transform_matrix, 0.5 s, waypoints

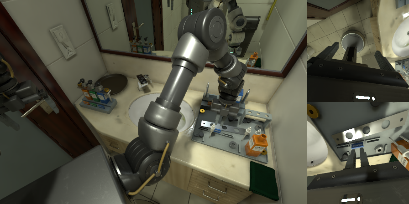R 113 -679 79, -11 17 -98, -82 -57 0, 14. L 386 -23 343, 0 0 -100, 0 -100 0, 110. Base. Camera -101 -212 690, 62 -33 -71, -54 -84 -9
right matrix: 0.561 -0.820 -0.113 0.113 -0.802 -0.572 0.171 -0.679 -0.205 -0.005 -0.979 0.079; gripper: 0.014
left matrix: 1.000 0.000 0.000 0.386 0.000 -1.000 0.001 -0.023 0.000 -0.001 -1.000 0.343; gripper: 0.110
base: 0.000 0.000 0.000

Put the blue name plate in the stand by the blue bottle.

right matrix: 0.545 -0.830 -0.120 0.113 -0.812 -0.558 0.172 -0.678 -0.209 0.004 -0.978 0.075
